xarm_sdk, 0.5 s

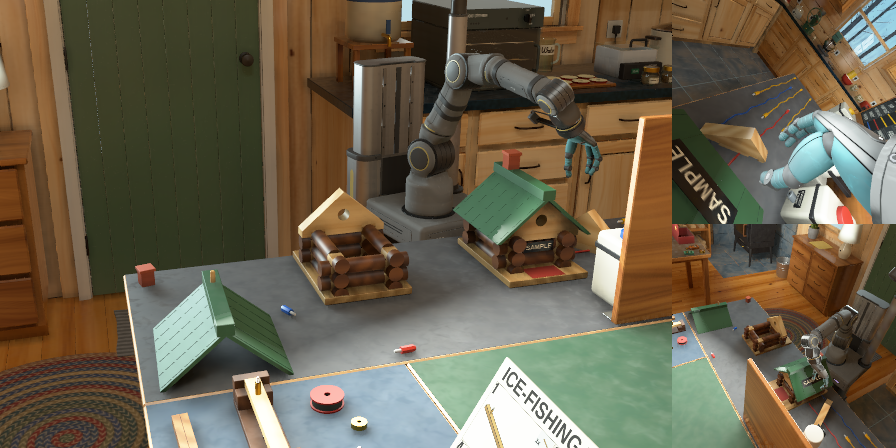R 469 131 1020, 0 0 -100, 6 100 0, 47, tips 12 9 105, 17 69 105, 4 69 105. Base. Camera 1771 -1257 1573, -82 46 -35, 49 87 0
arm.set_servo_cartesian([469.3, 131.1, 1020.1, -179.8, 0.2, 176.5])
arm.set_gripper_position(500)
arm.move_thumb(12.4, 9.2, 104.8)
arm.move_index(17.4, 69.4, 105.5)
arm.move_middle(3.8, 69.1, 105.1)
base.move(0.0, 0.0, 0.0)

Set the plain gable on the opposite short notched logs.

arm.set_servo_cartesian([447.2, 209.0, 944.7, -180.1, 0.1, 194.8])
arm.set_gripper_position(503)
arm.move_thumb(12.3, 9.0, 104.7)
arm.move_index(17.4, 69.6, 105.5)
arm.move_middle(3.8, 69.3, 105.1)
